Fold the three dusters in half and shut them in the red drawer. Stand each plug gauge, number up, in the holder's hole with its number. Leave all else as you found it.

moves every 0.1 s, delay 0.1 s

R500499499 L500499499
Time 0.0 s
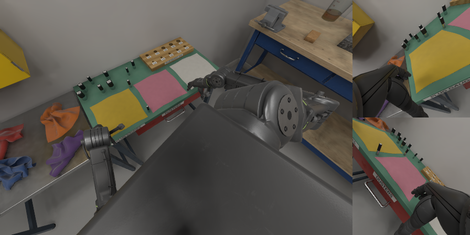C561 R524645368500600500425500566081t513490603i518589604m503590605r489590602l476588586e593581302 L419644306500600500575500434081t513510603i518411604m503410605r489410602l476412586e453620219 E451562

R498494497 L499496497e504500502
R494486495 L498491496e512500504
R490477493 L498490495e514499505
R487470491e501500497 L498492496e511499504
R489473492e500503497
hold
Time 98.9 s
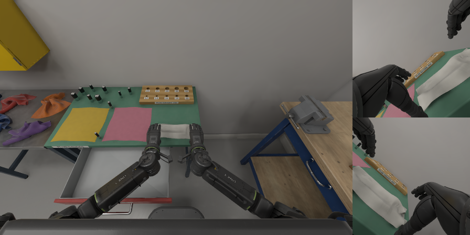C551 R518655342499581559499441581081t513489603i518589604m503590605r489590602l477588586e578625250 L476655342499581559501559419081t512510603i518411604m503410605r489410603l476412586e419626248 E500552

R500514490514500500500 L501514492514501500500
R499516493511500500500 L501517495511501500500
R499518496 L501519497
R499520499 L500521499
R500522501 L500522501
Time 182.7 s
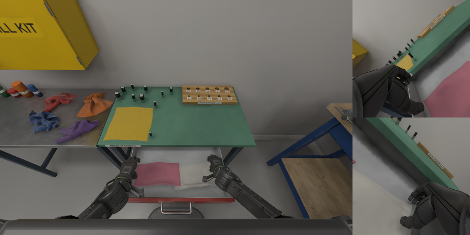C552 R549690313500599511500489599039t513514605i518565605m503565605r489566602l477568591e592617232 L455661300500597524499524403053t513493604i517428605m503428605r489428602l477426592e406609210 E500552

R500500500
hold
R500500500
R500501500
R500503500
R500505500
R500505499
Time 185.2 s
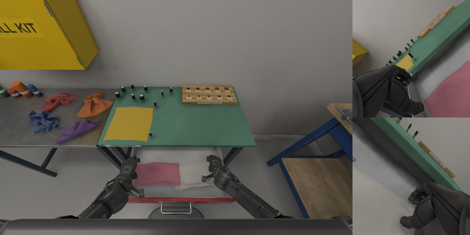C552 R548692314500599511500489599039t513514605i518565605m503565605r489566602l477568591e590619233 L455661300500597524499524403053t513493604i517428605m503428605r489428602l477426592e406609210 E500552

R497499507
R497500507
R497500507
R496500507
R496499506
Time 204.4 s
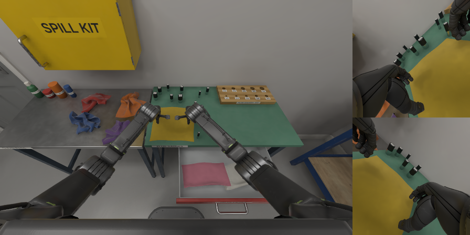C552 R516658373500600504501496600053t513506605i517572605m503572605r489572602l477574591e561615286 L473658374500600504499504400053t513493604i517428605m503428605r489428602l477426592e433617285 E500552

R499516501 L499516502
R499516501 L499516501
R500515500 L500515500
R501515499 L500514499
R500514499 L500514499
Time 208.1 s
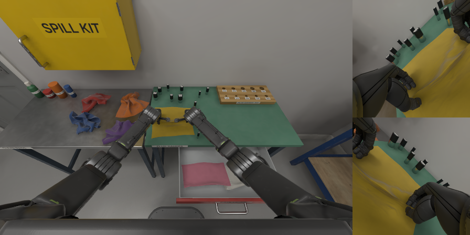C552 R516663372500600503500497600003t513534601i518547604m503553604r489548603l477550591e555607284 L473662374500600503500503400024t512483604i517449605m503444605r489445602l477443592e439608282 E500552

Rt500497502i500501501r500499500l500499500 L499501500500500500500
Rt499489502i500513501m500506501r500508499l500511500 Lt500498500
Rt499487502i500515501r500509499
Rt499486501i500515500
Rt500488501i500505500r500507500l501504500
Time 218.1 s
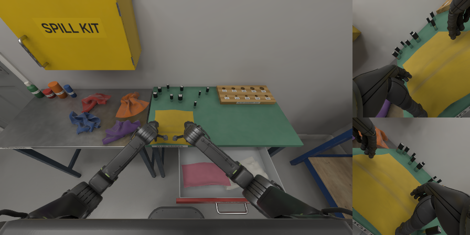C552 R514665353500600509501491600076t513495605i518583606m503583605r489583602l477582589e566624270 L471665354500600509499509400076t512505605i517417606m503417606r489417603l477419589e425625266 E500552

R500499509 L500499510
R500499509 L500499510501500500500
R500499509501500500500 L500499509
R500499509 L500499509
R500500507 L500500508501500500500
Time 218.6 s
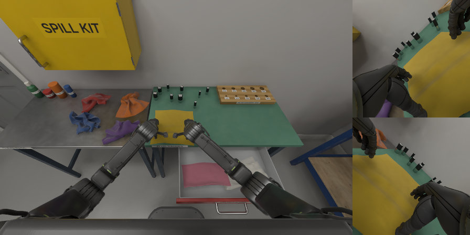C552 R514665356500600510501490600075t513495605i518583606m503583605r489583602l477582589e565623272 L471665358500600510499510400075t512504605i517417606m503417606r489417603l477419589e426624268 E500552

R500501506501500500500 L500501507
R500502504 L500503505
R500503502 L500504502
R500503500
hold
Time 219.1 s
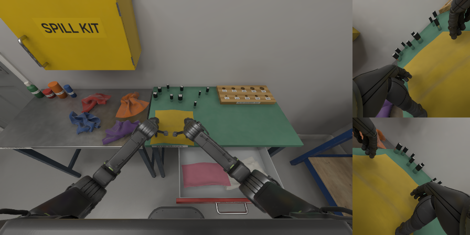C552 R514665358500599510501490599075t513495605i518583606m503583605r489583602l477582589e564623273 L471666361500599510499510401075t512504605i517417606m503417606r489417603l477419589e427624270 E500552

R500501499
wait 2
L500500499
R500501499 L500501499
R500503499 L500503499
R500505499 L501505499
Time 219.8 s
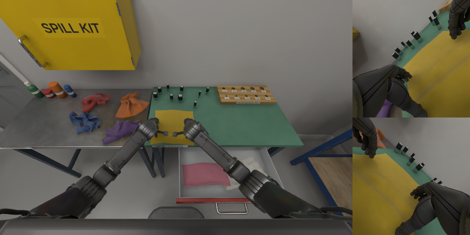C552 R514666358500599511501489599075t513495605i518583606m503583605r489583602l477582589e564623273 L471667361500599510499510401075t512504605i517417606m503417606r489417603l477419589e428624270 E500552

R500506499 L501506499
R500506499 L501506499
R500505499e501498503 L500505499
R500504499e502498503
Re502498503
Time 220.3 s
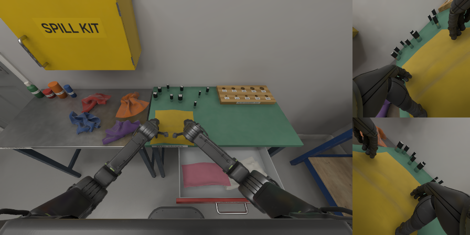C552 R514668358500599511501489599075t513495605i518583606m503583605r489583602l477582589e563623273 L471669361500599510499510401075t512504605i517417606m503417606r489417603l477419589e428624270 E500552

hold
hold
Lt500500499
hold
R500499499t500503500i500498500m500498500r500497500l500494503 Lt500498500i500502500m500502500r500501500l499503501
R500496499t500508500i500492500m500492500r500492500 L500498499t500494500i500508500m500507500r500507500l499505502
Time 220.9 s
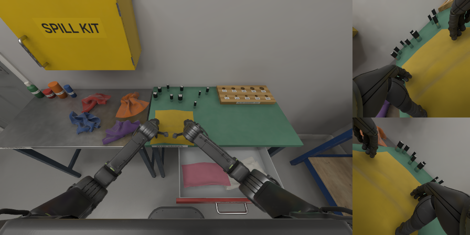C552 R514662353500599511500489599075t512495605i518583606m503583605r489583602l477582589e565615269 L471662355500599510500510401076t512505604i517417606m503417606r489417603l477419589e429617264 E500552

R501493500499500500500t500504501i500498500m500499500r500495500l500498501 L500494500500500500500t500493501i500510500m500510500r500510500l500505502
R501490500t500512501i500495501m500497500r500496500l500499500 L500491500499500500500i500503500m500504500r500504500
R501488501498500500500t500502500i500498500m500497500r500497500l500498501 L501489502t500494500i500503500m500504500r500504500
R501490504498500500500t500500499r500496500 L501490504498500500500
R502493508497500500500t500498499m500495500 L502492509497500500500
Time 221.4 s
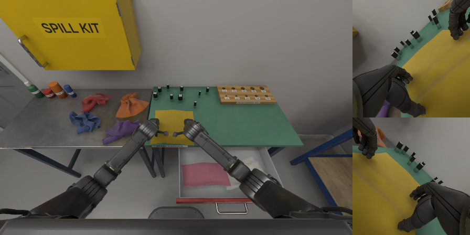C552 R514667359500600510501490600059t513506606i518577606m503578605r489576602l477575592e565622274 L471667361500600509499509400061t513498605i517425606m503425606r489424603l477425592e428624271 E500552

R503496512497500500500t500501499i500498499 L503495512496500500500t500497500m500502499l500501500
R505498515496500500500t500501500i500501500m500499500 L504498515496500500500t501488500i500506500m500504499l499500500
R505498516496500500500t501514499i500494500m500496499 L505499516496500500500t500499500i500501500m500499500e508491521
R505499516496500500500t500501500i500498500m500499500 L504500516496500500500t500502500
R504501513496500500500t500509500i500495500m500497500 L504501514497500500500
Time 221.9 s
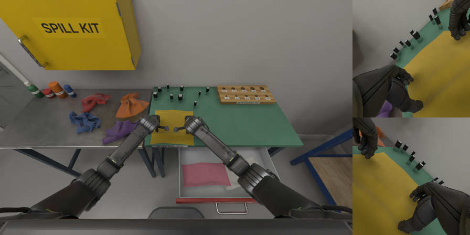C552 R515665362500600506501494600057t513505605i518575606m503573605r489574602l477575592e563620278 L472666365500600505499505400048t513489605i517429606m503429605r489427603l477426592e430622276 E500552

R504504510t500494500i500501500m500502500 L503503511t500503500
R502508506 L502507506499500500500
R501510503m500502500 L501509503
R500511501 L500511500
R501510499 L500510499
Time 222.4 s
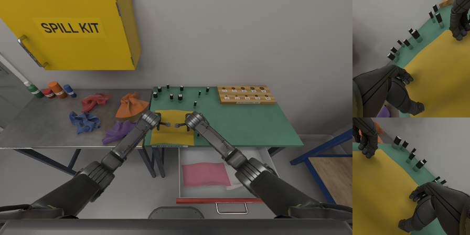C552 R516659361500600501500499600053t513507605i518572606m503573605r489574602l477575592e562611277 L473660364500600502500502400054t513494605i517428606m503427605r489427603l476425592e434612275 E500552

R500507499 L500507499
hold
hold
Lm500501500
hold
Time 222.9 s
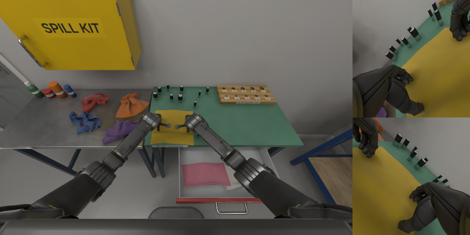C552 R516663362500600501500499600055t513506604i518572606m503573605r489574602l477575592e561611277 L473662364500600502500502400054t512494605i517428606m503427605r489427603l476425592e434612275 E500552

hold
R500500500t500503500m500499500r500496500l500496500 L500502500t500498500r500504500l500504500
R500500501t500509500i500497500m500498500r500494500l500495500 Lt501492500i500503500m500502500r500505500l500505500
R500500502t501515499i500494500m500496500 L500502501t501485499i500506499m500504499
R500500503t501517499i500492500m500495500l500498500 L499502502t501483499i500507500m500505500r500503500
R500500503t501515498i500492499m500494499r500496500l500497500 L499502503t501482498i500506499m500505499r500503499l500502500
R500500503t500512498i500492499m500493499r500494500l500494500 L499502504t502483498i500506500m500505500r500505499l500504500
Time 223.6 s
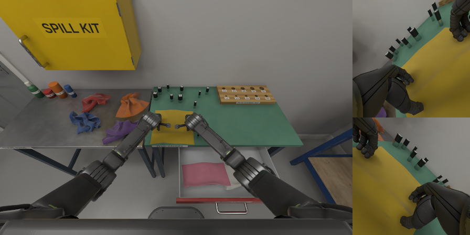C552 R516663363500600501500499600039t513517604i518567606m504570605r489568602l477569592e561611278 L473662365500600501500501400047t512491604i517433605m503430605r489432603l477430592e435612276 E500552

R500500503t500506499m500493499r500492500l500492500 L499502504t502483497i500506499m500506499r500505500l500506500
R499500503t500501500r500494500 L499502504t501484498i500505500m500506500r500505500l500506500
R499500503t500497501i499500500m500498500r500498500l500498500 L499502503t501486498i500505500m500506500r500505500l500505500
R500499502t499493502i500502501m500500501r500501500l500501500 L499501502i500505500m500505500r500505500l500505500
R500499502t499491502r500503500l500503500 L499501501t500498500m500504500r500506500l500505500
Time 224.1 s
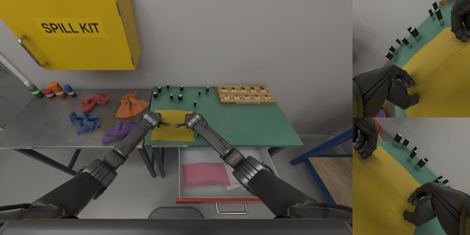C552 R516663364500600501500499600022t513526603i518559605m504561604r489560602l477561592e560611278 L473663366500600502500502400020t513473602i517442605m503439604r489439602l477438592e435612277 E500552

Rt499491502i500503501 L499501501t500501501m500504500r500506500l500505500
R500500501t499492501 Lt500503501i500501500l500504500
Rt500492500i500501500 L499501500t500503501r500503500l500503500
Rt500493500 Lt499503501r500502500l500503500
Rt500493500 Lt499503501i500499500
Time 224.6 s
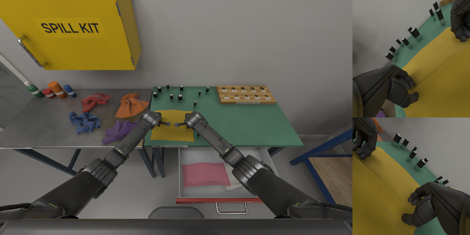C552 R516663365500600501500499600030t513520605i517562606m504562605r489562602l477564592e560610279 L473663367500600502500502400015t513472603i517445604m503442605r489446602l477444592e435611277 E500552

Lt499504501r500501500
Li500498501r500501500
Lm500501501
Ri500498499r500499500
Rt500500501r500496500l500496500 Lt499504501r500499500l500499500
R500500501t500507499i500495499m500498499r500493500l500494500 L499502500r500497500l500498500
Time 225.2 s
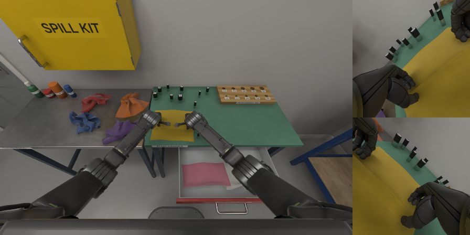C552 R516663365500600501500499600034t513515604i518562606m504562605r489563602l477564592e560610279 L473663367500600502500502400017t513473603i517445605m503443605r489448602l477446592e435611277 E500552

R500500502t501514498i500494499m500496499 L499502501t500505501i500498500m500499500r500494500l500495500
R500500503t501517496i500492499m500496499l500497500 L499502502t500503501i501500500m500501500r500497500l500497500
R499500504t500500501i500501501m500499501r500499500 L498502502i500501500
Rt499495502m500501501r500499500l500498500 L498502502t499502501i500500501l500501500
R499499503t500498501i500501500m500499500r500497500l500497500 L499502502t499500500r500504500l500504500
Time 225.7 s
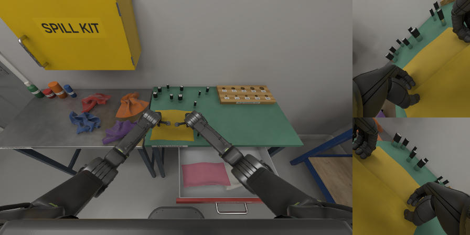C552 R516663366500600501500499600015t513528602i517554604m504558604r489556602l477558592e559610280 L473662368500600502500502400019t513476604i518444605m503445605r489444602l477443592e436611278 E500552

R499500503t501509498i500495499m500497500l500497500 L499502502t500493498i500503499m500502499r500506500l500505500
R499500503t501515496i500491498m500495499 L499502503t500486496i500506498m500504499
R499500504t501513496m500496499r500498500l500498500 L499502503t501482495i500508498m500504499
Rt501509497i500495499m500496499r500497500l500497500 L499502503l500501500
Rt499491504i500502502m500497501r500499500l500499500 Lm500502500r500501500l500502500
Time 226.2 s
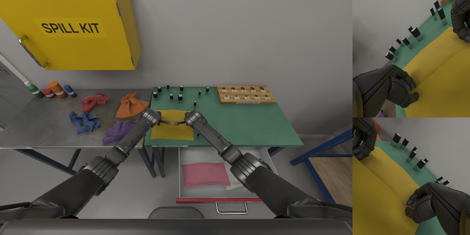C552 R516663367500600501500499600003t514536601i517549603m504554604r489553602l476554592e558609281 L473663369500600501500501400008t513469602i518450604m503448604r489450602l477448592e436610279 E500552

Rt499493503i500504501m500501501r500498500l501498500 L499501500t500493498i500504499m500502500r500502500
Rt500501500i500499500m500499500r500498500l501498500 Lt500496499m500502500l500503500
Rt501510496i500494498m500497499r500497500l500496500 Li499504499m500502500r500503500
Lt500498500i499503499l500502500
Rt499490503i500503502m500500501r500501500l500500499 Lt500502501i500501500r500502500l500502500
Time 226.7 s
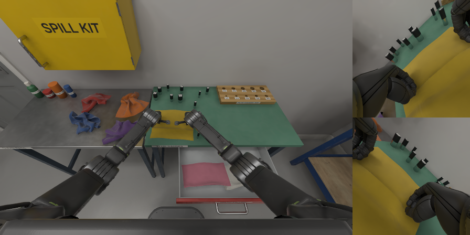C552 R516663367500600501500499600004t513535602i518550604m504553605r489550602l477551592e558609281 L473663369500600502500502400000t514461600i518452604m503451604r490452602l477450592e437610279 E500552

Rt499488504i500504502r500504500l500504500 Lt500503501
Lt500504502i500499501m500500501r500501500
Rr500502500l500503500 Lt500504502l500501500
Rt500494501 Lt500505502i500498501m500499501
Lm500500501r500501500l500501500
